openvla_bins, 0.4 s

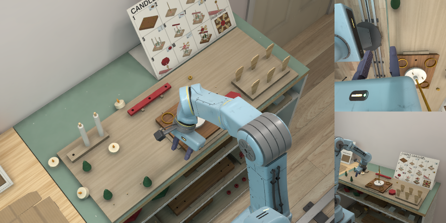R 27 112 1417, -24 75 61, -75 -55 38, 42. Base. Camera 1400, -5 -54 -84

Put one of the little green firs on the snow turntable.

62 169 123 136 129 114 147 128 128 128
